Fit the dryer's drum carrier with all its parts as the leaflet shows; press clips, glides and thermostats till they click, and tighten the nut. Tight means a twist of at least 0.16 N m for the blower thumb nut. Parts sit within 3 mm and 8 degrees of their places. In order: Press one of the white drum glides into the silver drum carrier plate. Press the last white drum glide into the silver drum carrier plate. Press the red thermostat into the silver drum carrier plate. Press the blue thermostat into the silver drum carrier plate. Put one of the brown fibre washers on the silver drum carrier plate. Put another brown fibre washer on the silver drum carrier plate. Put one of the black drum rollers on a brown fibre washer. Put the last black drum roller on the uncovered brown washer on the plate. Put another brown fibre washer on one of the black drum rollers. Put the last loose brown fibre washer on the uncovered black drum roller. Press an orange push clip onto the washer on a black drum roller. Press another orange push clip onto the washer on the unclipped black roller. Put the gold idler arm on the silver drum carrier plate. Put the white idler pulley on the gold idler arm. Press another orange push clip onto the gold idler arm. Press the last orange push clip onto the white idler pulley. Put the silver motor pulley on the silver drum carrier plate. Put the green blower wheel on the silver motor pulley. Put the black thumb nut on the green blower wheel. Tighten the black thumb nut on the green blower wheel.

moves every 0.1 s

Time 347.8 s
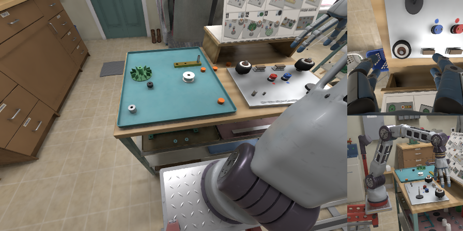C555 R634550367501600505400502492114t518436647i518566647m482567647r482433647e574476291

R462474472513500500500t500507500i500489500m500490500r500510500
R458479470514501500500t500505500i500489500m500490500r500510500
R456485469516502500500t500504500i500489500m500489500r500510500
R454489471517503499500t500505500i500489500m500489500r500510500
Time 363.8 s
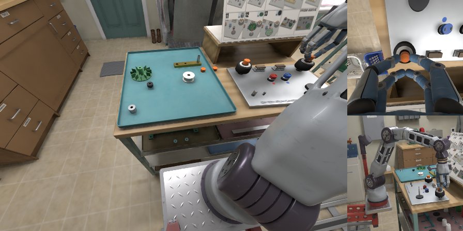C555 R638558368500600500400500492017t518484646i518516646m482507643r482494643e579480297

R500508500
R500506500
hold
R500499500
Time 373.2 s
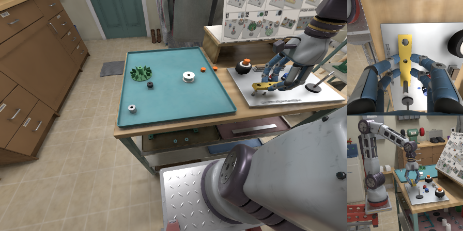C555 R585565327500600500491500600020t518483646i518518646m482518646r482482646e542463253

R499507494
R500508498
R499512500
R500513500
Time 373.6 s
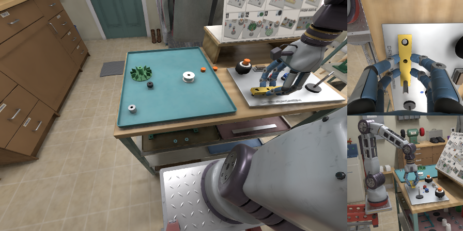C555 R585569325500600500491500600020t518483646i518518646m482518646r482482646e543463253

R500511500
R500507500
hold
hold
Rt500517493i500475489m500477490r500522491
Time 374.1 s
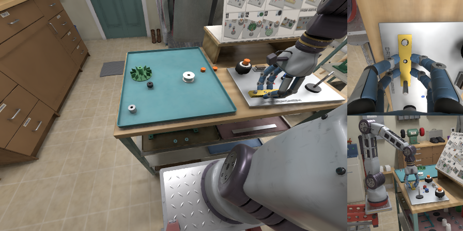C555 R585572325500600500491500600021t518482646i518519646m482519646r482481646e543463254

R500501500t500506498i500491497m500492497r500508497
Rt500499500i500500501m500500501r500500501
Ri500501500m500501500r500499500
hold
R500500500t500500499i500501499m500500499r500500499
R500494500t500498500i500503500m500502500r500498500
R499485500t500492500i500507500m500507500r500493500
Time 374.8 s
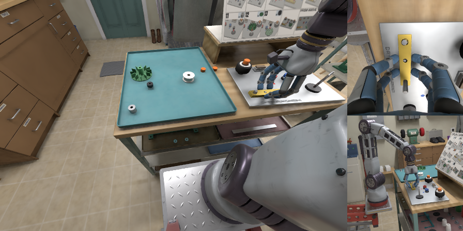C555 R585570325500600500491500600027t518479646i518522646m482521646r482479646e543463254

R495476501t500488500i500510500m500511500r500489500
R489473504i500510500m500510500r500490500
R474481510500499500500i500506500
R458491515
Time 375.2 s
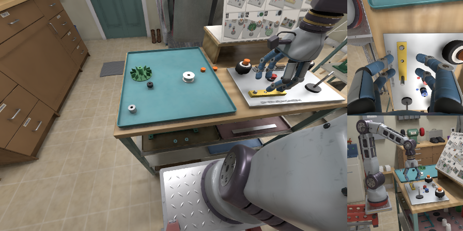C555 R577562328501600500490500600048t518468646i518532646m482531646r482468646e541464249

R448499518500498500500
R446501518
R446503519500499501500
R446503519500499501500
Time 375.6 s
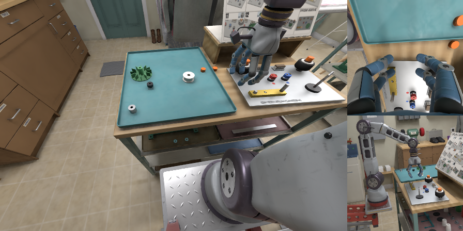C555 R556562335501600500488500599048t518468646i518532646m482532646r482468646e542464249

R446504519500498501500
R446503519
R446503520
R446503519500499501500
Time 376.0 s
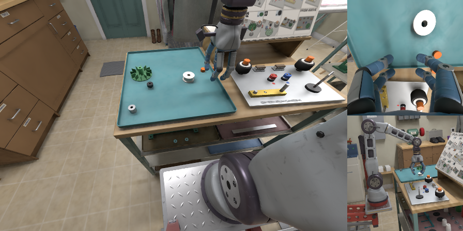C555 R534563343501600500487500599048t518468646i518532646m482532646r482468646e543463256

R448503519
R452503517501498501500
R461502514
R472502510
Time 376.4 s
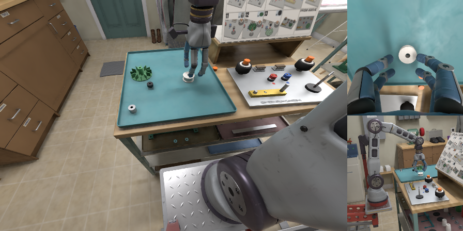C555 R516564349501600500485500599048t518468646i518532646m482532646r482468646e540464265

R486501506
R495501502
hold
hold
hold
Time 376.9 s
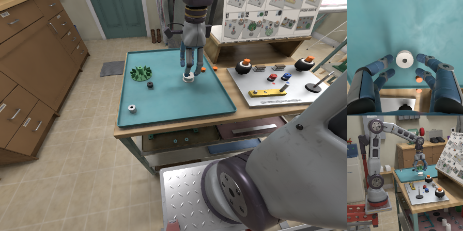C555 R514564350500600500485500599048t518468646i518532646m482532646r482468646e539464267

R501510499
R502519499
R502522499499500500500
R501517500
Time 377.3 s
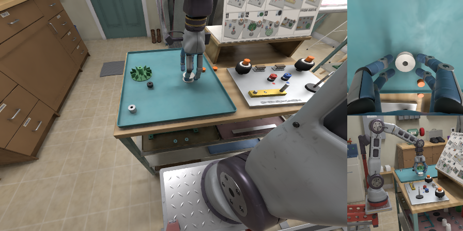C555 R514570350500600500485500599048t518468646i518532646m482532646r482468646e538465269

R500510500
hold
hold
Rt500501500i500499500m500499500r500501500
R499501500t500504500i500495500m500496500r500505500
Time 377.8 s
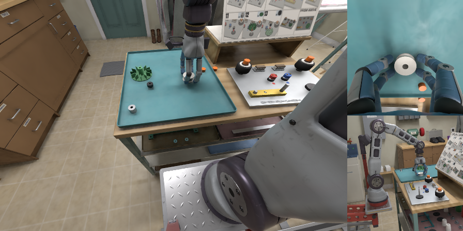C555 R514572350500600500485500599047t518468646i518532646m482532646r482468646e538465271

Rt500508500i500492500m500492500r500508500
Rt500510500i500489500m500490500r500511500
Rt500511500i500489500m500489500r500511500
Rt500501500i500498500m500498500r500502500
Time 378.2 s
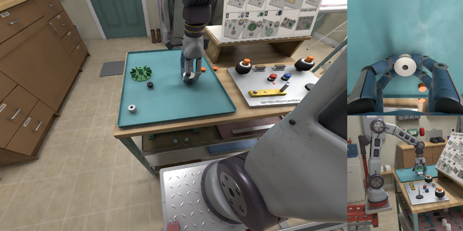C555 R514573350500600500485500599028t518479646i518522647m482522646r482478647e538465271

Rt500507498i500488496m500488497r500512496
R500499500t500515494i500476490m500477491r500524490
R500492500t500521491i500469485m500470486r500531485
R503486500500499500500i500471487r500530486
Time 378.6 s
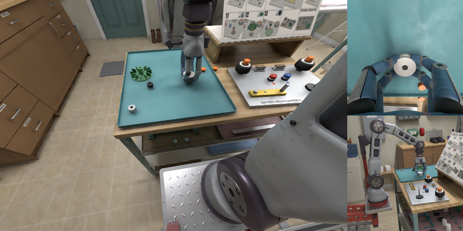C555 R514571350500600500485500599023t519481645i518519645m482519645r482480646e538465270

R513486498500493500500i500472487m500473488
R526491494500486500500m500474488
R539493491500480500500
R547493490500476500500
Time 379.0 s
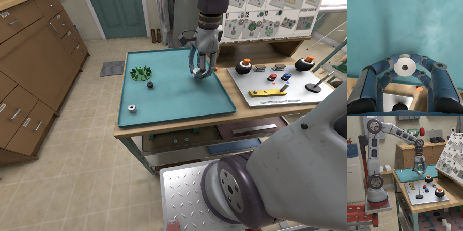C555 R526567347500600500464500593022t519481645i518519645m482519645r482480646e541464265

R551492489500473500500
R552492489500473500500
R551492489500473500500
R551492490500473500500
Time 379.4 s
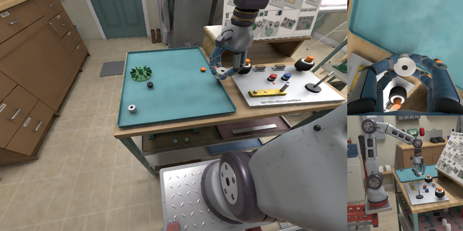C555 R547564343499600500432499573022t519482645i518519645m482519645r482480646e543463257

R550492490500473499500
R550492490500474499500
R550492490500474499500
R550492490500474499500
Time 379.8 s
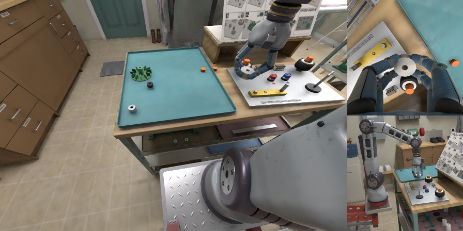C555 R567560339499600500410499544022t519482645i518519645m482519645r482480646e543463255

R550492489500474499500
R550492489500474499500
R549493490500474499500
R546494491500475499500
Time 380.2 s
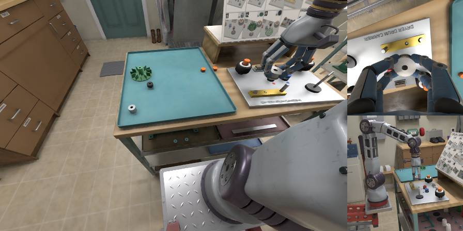C555 R587557335499600501400499509021t519482645i518519645m482519645r482480646e544463256

R537494493499480499500
R526496495499486499500
R513498498
R505499499500498500500
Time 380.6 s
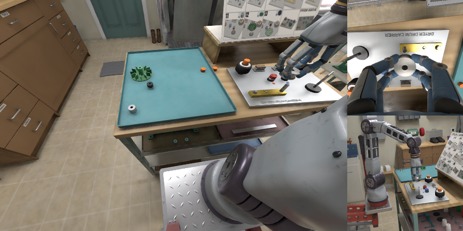C555 R596556333500600500400500492021t519482645i518519645m482519645r482480646e546464259

Rt499516493i501472487m501474488r501530486
R500500500
hold
R500502496
R500505489501500499500
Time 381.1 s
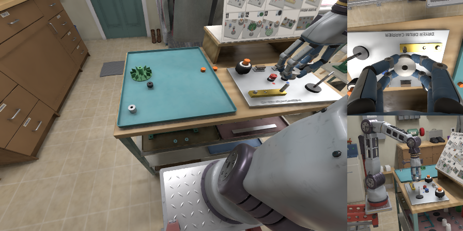C555 R596556332500600500400500492021t519483645i518519645m482518645r482480646e546464259

R501508485
R501509485i501472487m501474488r501529486
R501510490i501472486m501475488r501530485
R500509495i501472487m501475488r501530485
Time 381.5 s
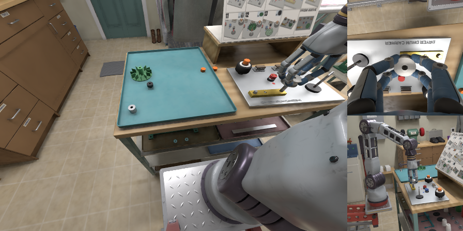C555 R597560327500600501400501492021t519483644i518519645m482518645r482480645e544463256

R500512499i501472487m501475488r501530486
R500516500i501472487m501474488r501529486
R500518500i501472487m501474488r501529486
R500515500i501472487m501474488r501529486
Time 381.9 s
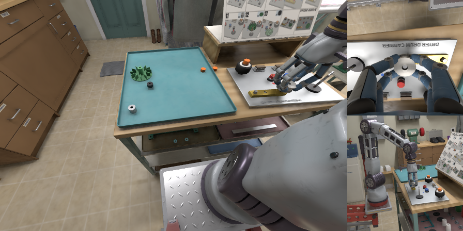C555 R597566326500600501400500492021t519482645i518519645m482519645r482480645e546464257

R500509500i501472487m501474488r501529486
R500504500i501472487m501474488r501529486
Ri501472487m501474488r501529486
Ri501472487m501474488r501529486
Ri502472487m502474488r502529486
Rt499513495i501479491m501480492r501523491
Rt500505499i500492498m500493498r500508498
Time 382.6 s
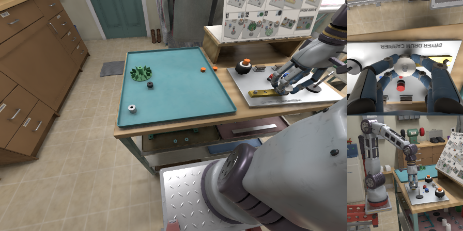C555 R597568327501600501400501492022t519481645i518519645m482519645r482480645e546464258

Rt500499500i500500501m500500501r500500501
R500500500i500501500m500501500r500499500
hold
Rt500500499i500500499m500500499r500500499
Rt500498499i500502499m500502499r500498499
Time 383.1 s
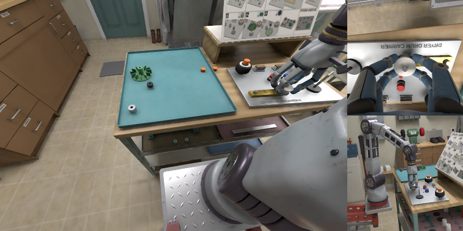C555 R597568327501600501400501492027t520479645i518522646m482522646r482477646e546464258

Rt499492500i500508500m500507500r500493500
Rt499486501i500514500m500513501r500487500
Rt499485502i500514501m500515502r500487501
R500498500t500487501i500513501m500513501r500487501
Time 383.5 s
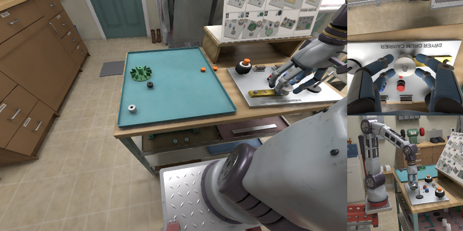C555 R597568326500600501400501492052t519466646i518533646m482533646r482467646e546464258

R500492500t500490501i500511501m500512501r500489501
R499485501501500499500t500490500i500511500m500511500r500489500
R494480504502503498500t500489500i500511500m500512500r500489500
R487477509503507497500t500489500i500512500m500512500r500488500
